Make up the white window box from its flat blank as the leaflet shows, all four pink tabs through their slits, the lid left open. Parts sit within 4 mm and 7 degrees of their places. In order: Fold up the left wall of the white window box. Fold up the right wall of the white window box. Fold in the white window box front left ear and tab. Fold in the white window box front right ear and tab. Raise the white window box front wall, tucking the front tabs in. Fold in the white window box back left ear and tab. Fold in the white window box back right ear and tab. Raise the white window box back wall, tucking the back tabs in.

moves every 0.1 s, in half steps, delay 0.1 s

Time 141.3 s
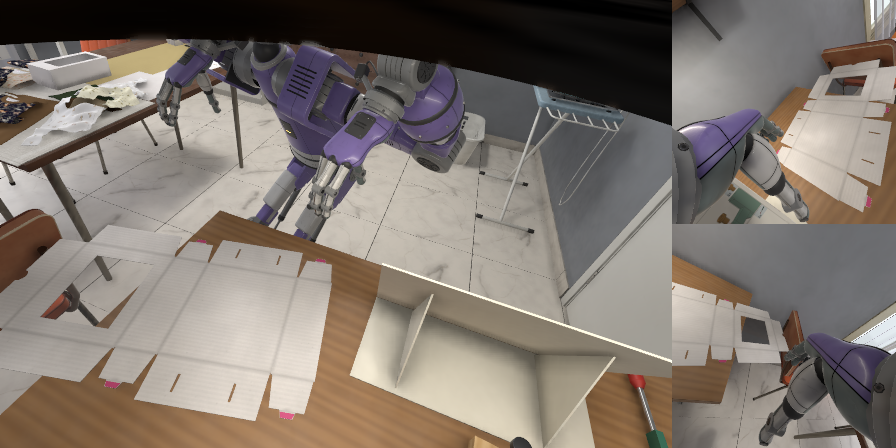C541 R423588440500600500432500427096t515488623i521606624m504606625r487607622e372537492 L508582367500600500568500573096t515512623i521394624m504394625r487393622e564584420

hold
Lm500502500
Li498500500m500519499r500511501
Li496500500m500544485r500542494
Li495500500m502555462r502563467
Lm502541456r503551448
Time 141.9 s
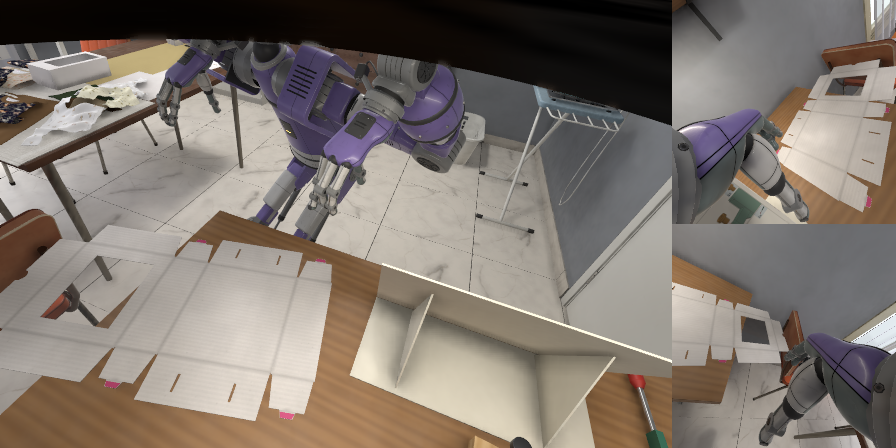C541 R423588440500600500432500427096t515488623i521606624m504606625r487607622e372537492 L508582367500600500568500573092t515512623i519394624m504416623r487409622e564584420

Li498500500m502518469r503524456
Lr501504478
Lm500501494r500501493
Lm500500495r500499495
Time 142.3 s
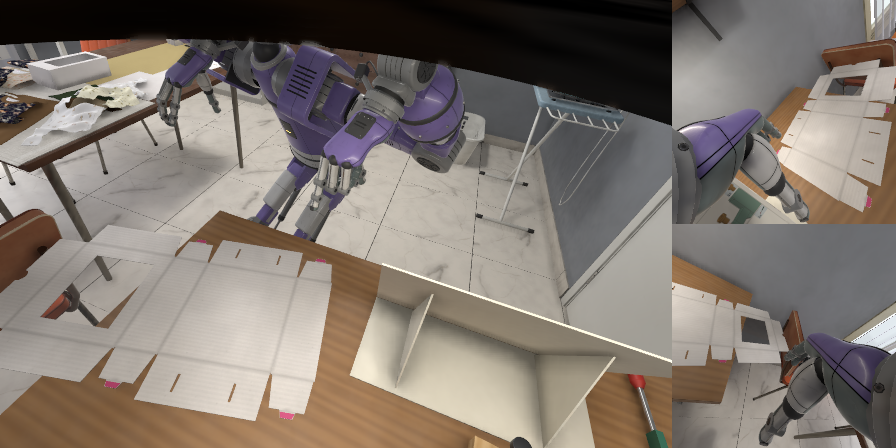C541 R423588440500600500432500427096t515488623i521606624m504606625r487607622e372537492 L508582367500600500568500573072t515512623i516395624m506456579r490460571e564584420

Rm500498500 Lr500499497
Ri498500500m500481499r500489501
Ri496500500m500456485r500458494
Ri495500500m502445462r502437467
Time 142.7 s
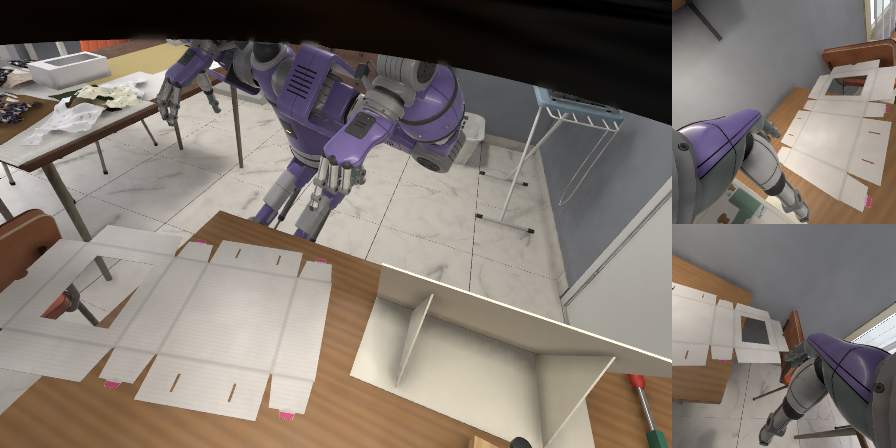C541 R423588440500600500432500427096t515488623i520606624m504594625r487600622e372537492 L508582367500600500568500573072t515512623i516394624m506456574r490460566e564584420

Rm502459456r503449447
Ri498500500m502482469r502477457
Rr501496479
Rm500499493r500499493
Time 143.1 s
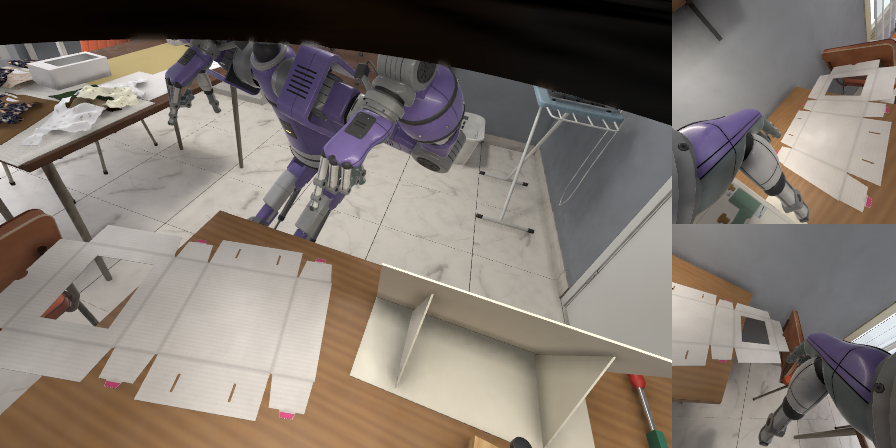C541 R423588440500600500432500427072t515488623i516604624m506544580r490540572e372537492 L508582367500600500568500573072t515512623i516394624m506456574r490460566e564584420

Rr500500495
R500496500 L500496500
R500486500e497502494 L500486500e495498493
R500474500e497498489 L502474501e492490489
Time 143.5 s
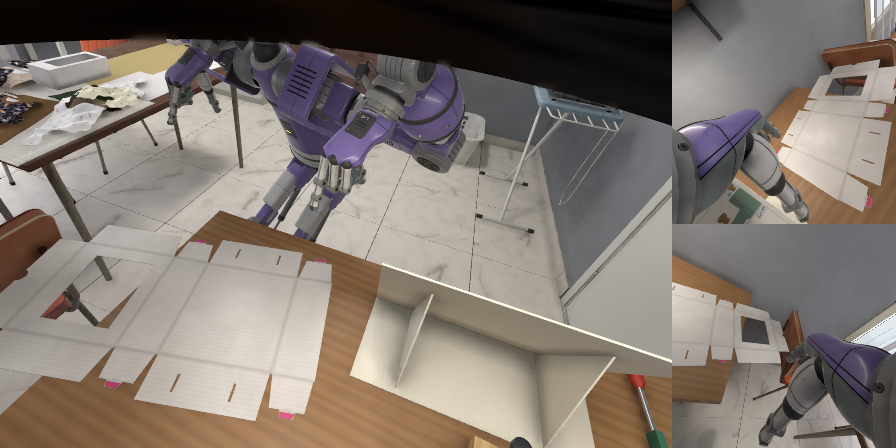C541 R423588440500600500432500427072t515488623i516605624m506544575r490540567e372537492 L508581367500600500568500573072t515512623i516394624m506456574r490460566e564584420

R500462500e497486489 L500460500e490478488
R502450501499500502500e500474496 L500450500500500500500e490466488
R502444501e501470498 L500444500e490462485
R500450500e502470501 L502450501e494464490
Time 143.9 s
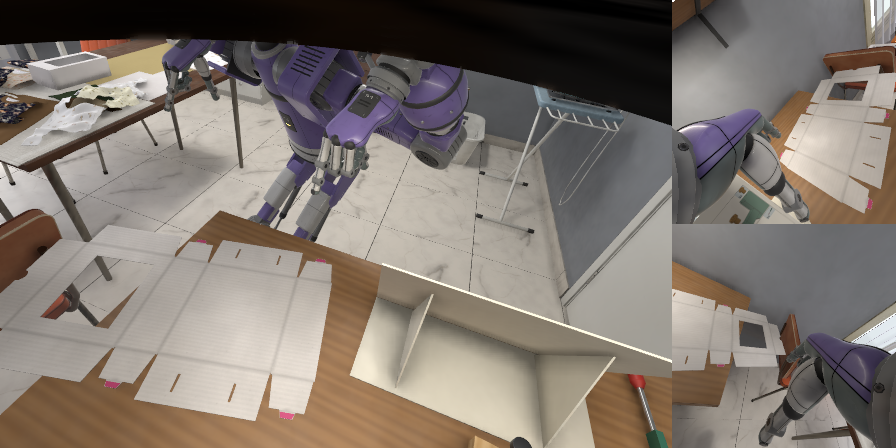C541 R423578441499600499432499427072t515488623i516605624m506544575r490540566e371534490 L508572367500600500568501573072t515512623i516394624m506456574r490460566e562580417

R500458500e501470503 L499458502e496466495
R500464500e501470503 L499464502500500500500e498468499
R500462500e501468503 L500462500e498466499
R500458500e503466504 L500458500e498462499
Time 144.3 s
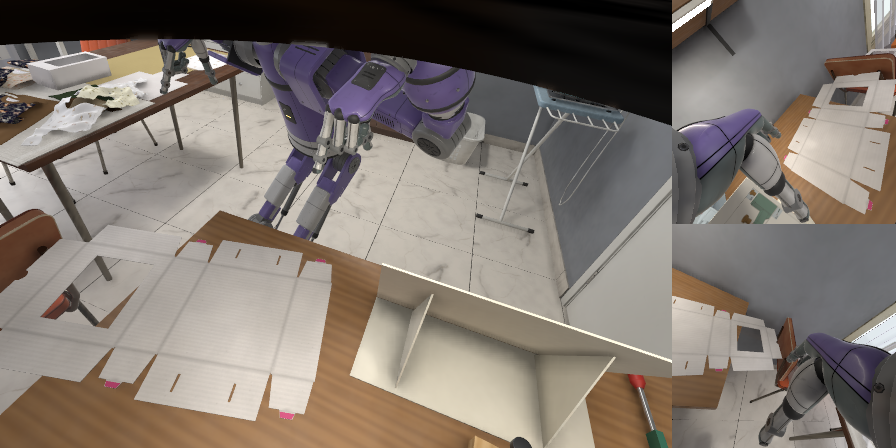C541 R423569441499600500432499427072t515488623i516605624m506544575r490540566e372528491 L508563367499600500568501573072t515512623i516394624m506456574r490460566e561572415

R500458500e502466505 L500458500e500462500
R500460500e502466505 L500460500499500502500e500464500
R499462502e503464506 L502460501e500464500
R502458501e502460508 L502458501e502460501
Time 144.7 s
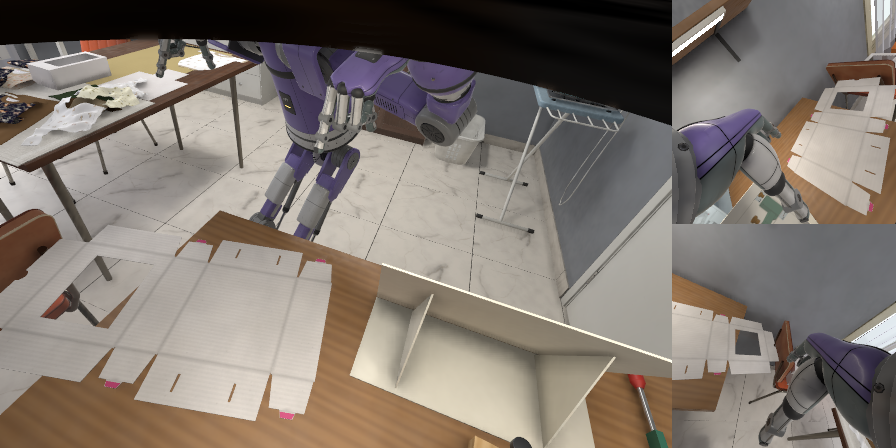C541 R423561441499600500432499427072t515488623i516605624m506544575r490540566e372521492 L508555367499600499568501573072t515512623i516394624m506456574r490460566e561564415

R502458501e504462509 L500458500e501456503
R500460500497500501500e504464509 L500460500e502458501
R500464500e503464511 L500462500e501460503
R500462500500500500500e505462512 L500462500e503458504
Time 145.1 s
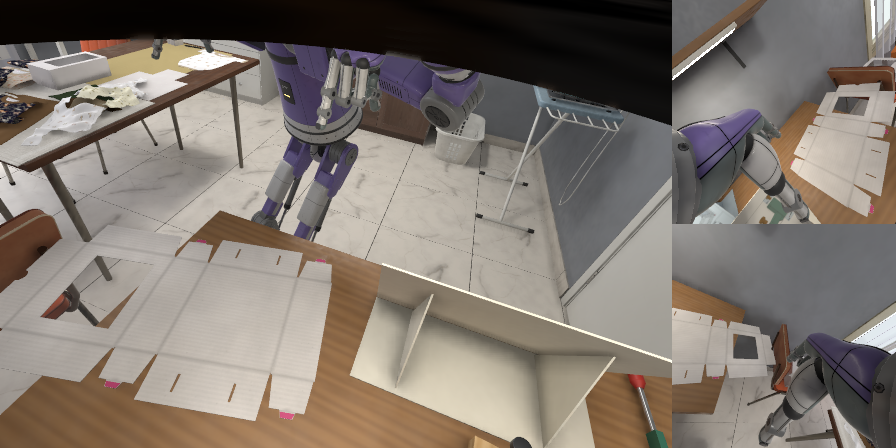C541 R423552441499600499432498427072t515488623i516605624m506544575r490540566e373513493 L508546367499600499568501573072t515512623i516394624m506456574r490460566e561556415

R500460500e507462513 L498462499e503456504
R498472499e504472514 L498472499501500498500e503460506
R496486498501500498500e503482511 L499484497e502472505
R497498496 L497498496501500498500e499490502
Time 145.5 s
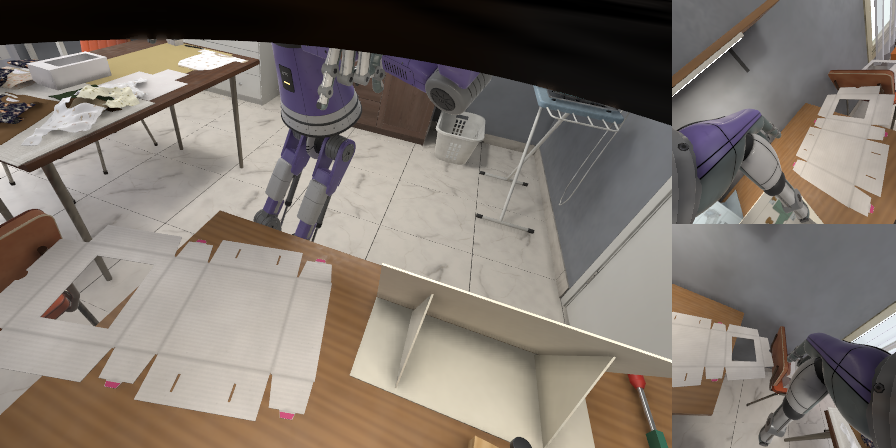C541 R423545441499600499432498427072t515488623i516605624m506543575r490540566e374506496 L508539367499600500568501573072t515512623i516394624m506456574r490460566e561547416

R499506497503500499500
hold
hold
R501496503498500499500
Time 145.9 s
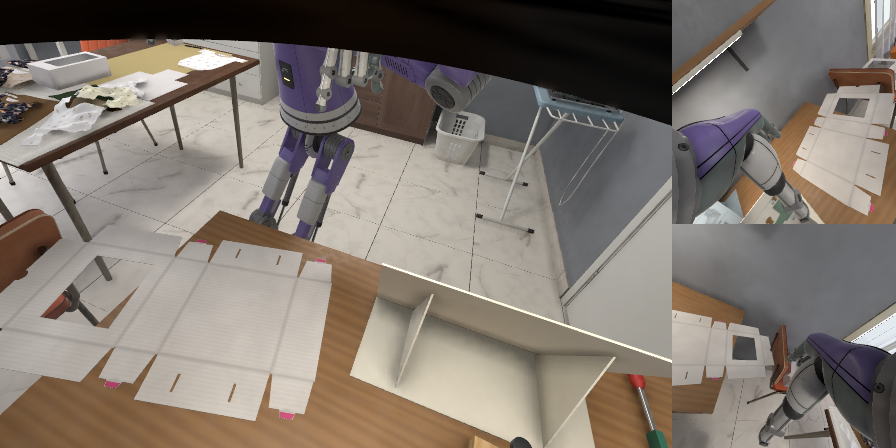C541 R423546440500600501432500427072t515488623i516605624m506543575r490540566e374505496 L507540366500600500568500573072t515512623i516394624m506456574r490460566e561546416

B501500502
B504502510
B509504523
B514507538
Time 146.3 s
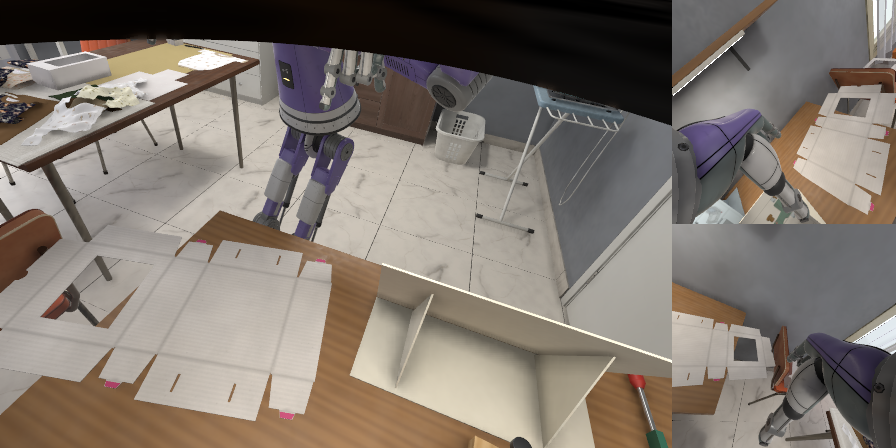C541 R423546439500600500433500426072t515488623i516605624m506543575r490540566e374505495 L510540367500600500567500574072t515512623i516394624m506456574r490460566e562546417

B519510552
B524513564
B527515572
B529516577
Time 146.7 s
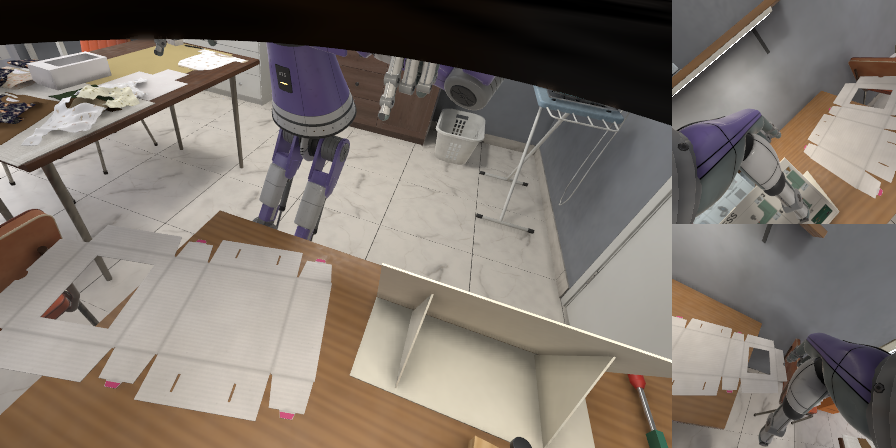C541 R433546422500600500445500416072t515488623i516605624m506543575r490540566e375505473 L529540364500600500554500584072t515512623i516394624m506456574r490460566e572546421

B528516577
B528515577
B525514570
B523512562
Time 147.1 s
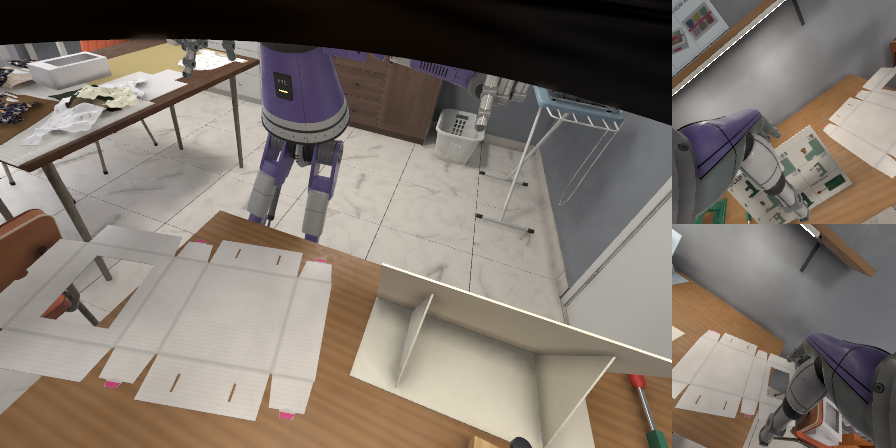C541 R451546401500600500465500406072t515488623i516605624m506543575r490540566e383505439 L557540365500600500535500594072t515512623i515394624m506456574r490460566e586546431

B519511553
B514507538
B509505524
hold
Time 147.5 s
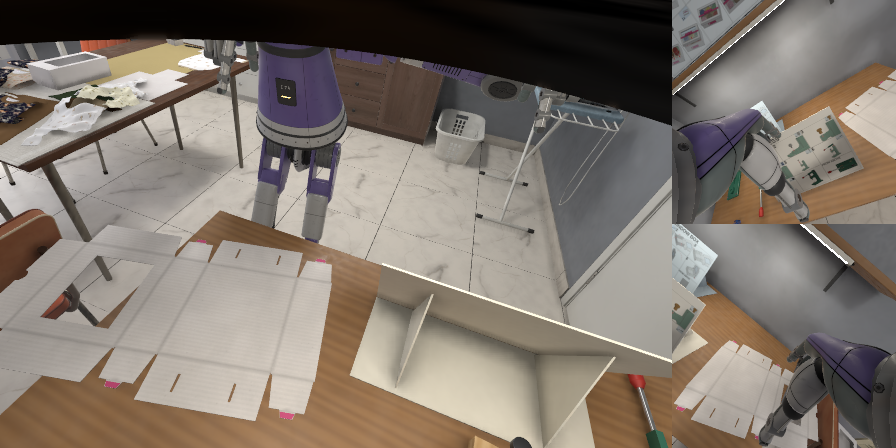C541 R464546391500600500478500402072t515488623i516605624m506543575r490540566e393505416 L575540370500600500522500598072t515512623i515394624m506456574r490460566e595546440

hold
hold
hold
R501500498
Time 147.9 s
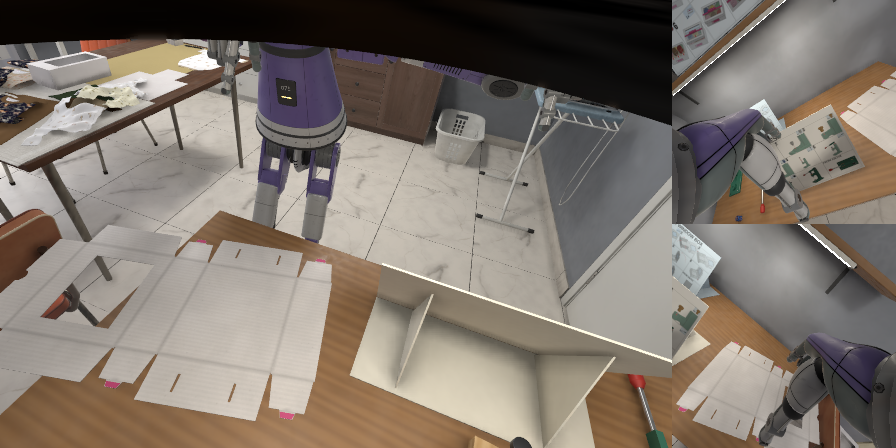C541 R465546391500600500479500402072t515488623i516605624m506543575r490540566e395505414 L575540370500600500521500598072t515512623i515394624m506456574r490460566e596546440

hold
hold
hold
R518518517517502482500e494502503
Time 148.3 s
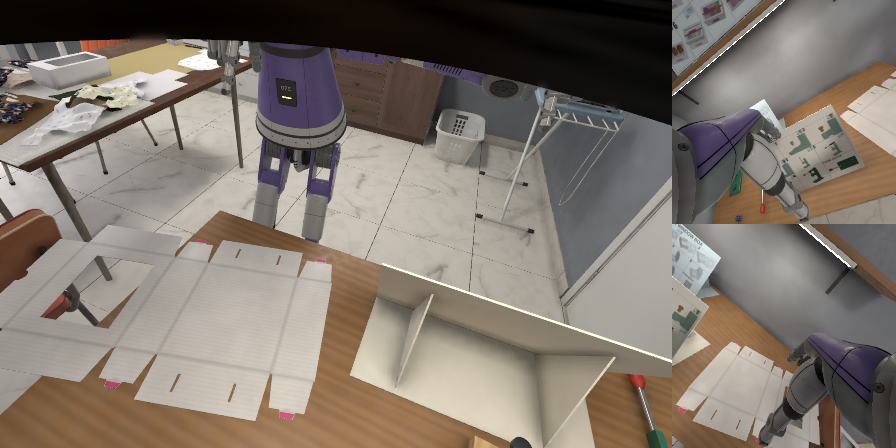C541 R465546390500600500479500402072t515488623i516605624m506543575r490540566e395505414 L575540370500600500521500598072t515512623i515394624m506456574r490460566e596546440

R538534531532506465500e484516501
R546538540541510456500
R545528542541512456500
R544520541541514456500
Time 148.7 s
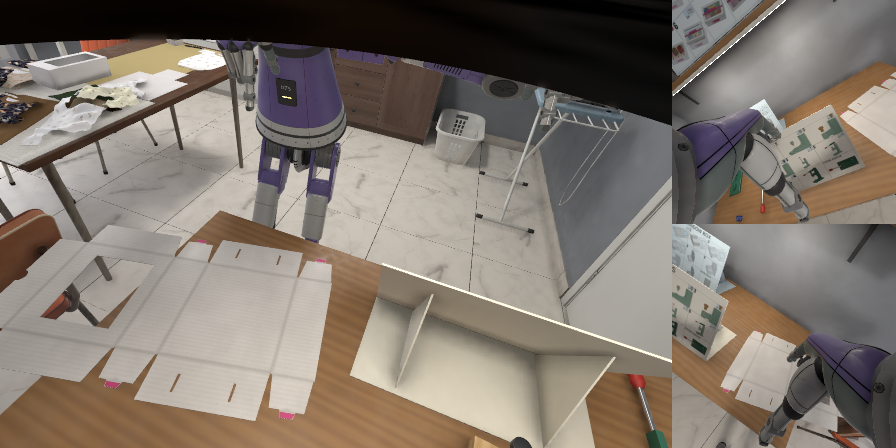C541 R473552397523595520477526406072t515488623i515606624m506543575r490540566e393509413 L575540370500600500521500598072t515512623i515394624m506456574r490460566e596546441

R544512541543516457500
R543504539544518460500e490566488
R542498536543520462500 L500500500
R539492532543520462500
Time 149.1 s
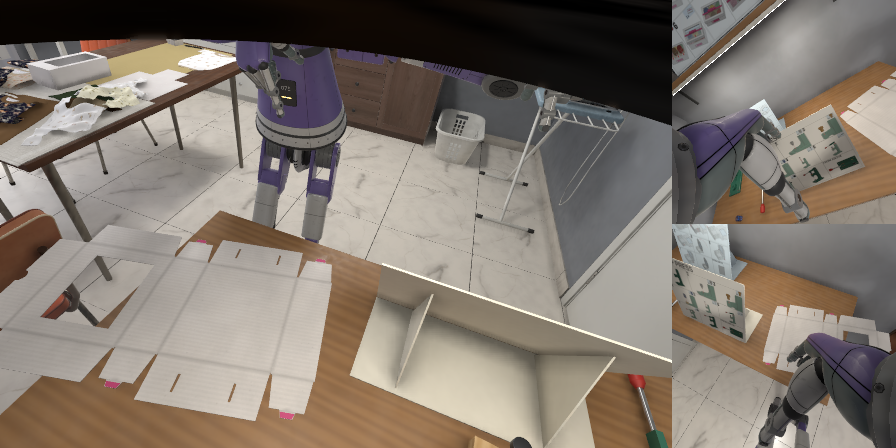C541 R483553407552574541479558422072t515488623i515606624m506543575r490540566e390521411 L575540370500600500521500598072t515512623i515394624m506456574r490460566e596546440

R537484529545520463500
R534480525547522464500
R533476520545524467500
R530472516546524468500
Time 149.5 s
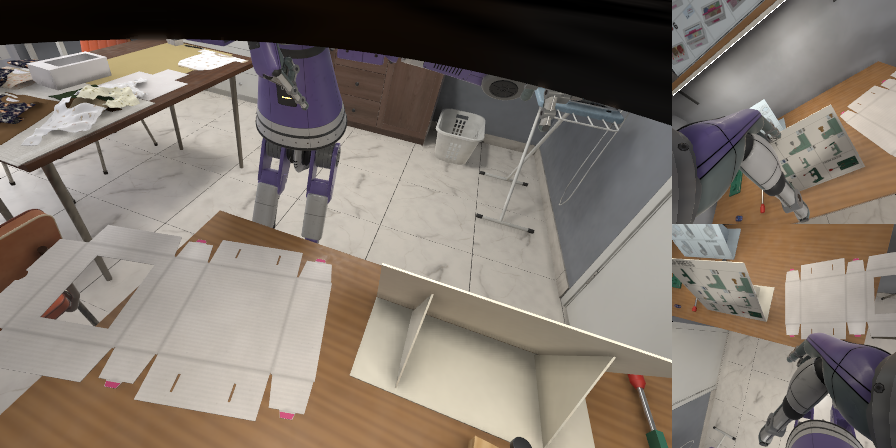C541 R491548413575543550487584447072t515488623i515606624m506543575r490540566e389532411 L575540370500600500521500598072t515512623i515394624m506456574r490460566e596546440

R527466510546524468500
R523466503547524471500
R519464499547524471500
R515464492548524473500
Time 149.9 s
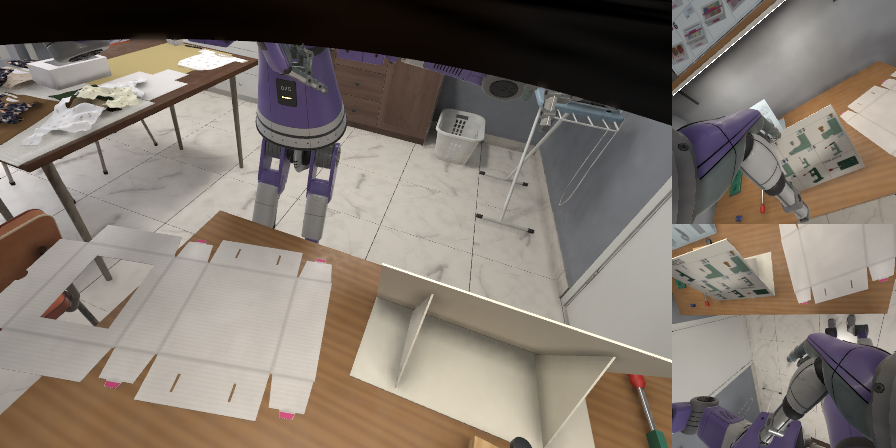C541 R498540414589509544501598479072t515488623i515606624m506543575r490540566e388541411 L575540370500600500521500598072t515512623i515394624m506456574r490460566e596546440

R514462487548524473500
R510464481550524474500
R506464476550524474500e488530514
R503466470550526474500
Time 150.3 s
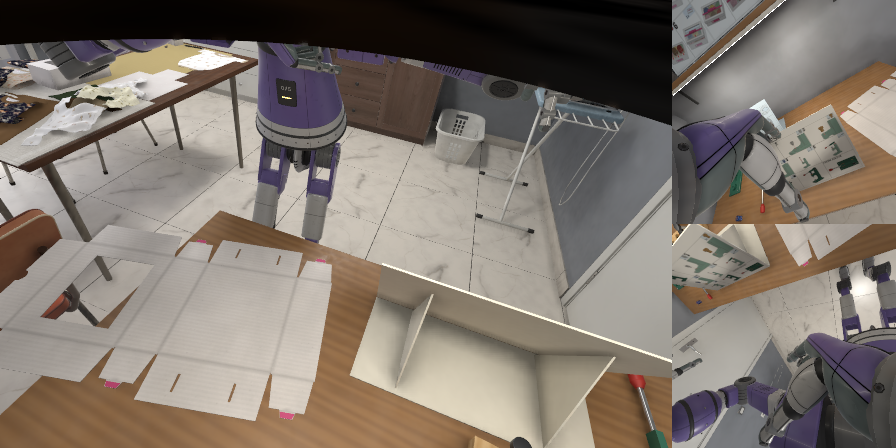C541 R500532411594483529516598508072t515488623i515606624m506543575r490540566e386548413 L575540370500600500521500598072t515512623i515394624m506456574r490460566e596546440

R500468466549526476500
R496472461551524477500
R491474457552524478500
R490478451552524478500
